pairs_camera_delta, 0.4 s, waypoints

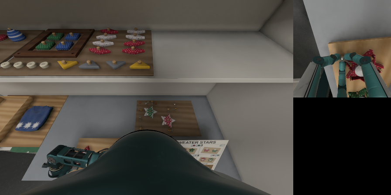R -484 460 648, 0 56 83, 58 -67 46, 13, tips 0 -14 152, 13 8 152, -13 8 152. Base. Camera 832, 0 -56 -83

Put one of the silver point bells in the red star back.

position x=+0 y=+2 z=+3 grip=-13 thumb thumb_x=+0 thumb_y=+5 thumb_z=-2 index index_x=-6 index_y=-4 index_z=-3 middle middle_x=+5 middle_y=-4 middle_z=-2 | base forward=+0 left=+0 turn_left=+0.0
